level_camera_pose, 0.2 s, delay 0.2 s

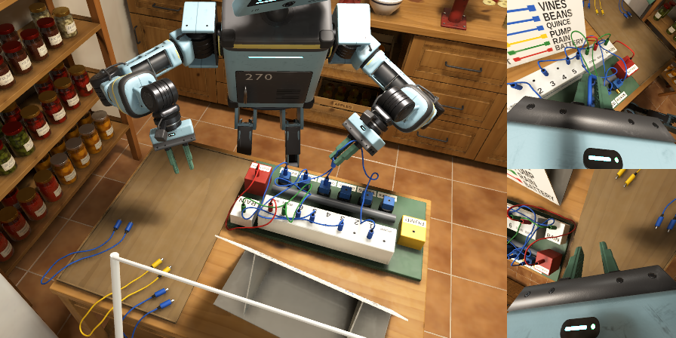R -187 823 772, 22 92 -32, -96 14 -24, 31. L 232 798 782, -69 65 -32, -44 -2 90, 12. Base. Camera 1023, 1 73 68, 100 -1 0
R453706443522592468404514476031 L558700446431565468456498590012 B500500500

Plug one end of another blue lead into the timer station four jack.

R431719439507597475400508502031 L571717447431565467456499590000
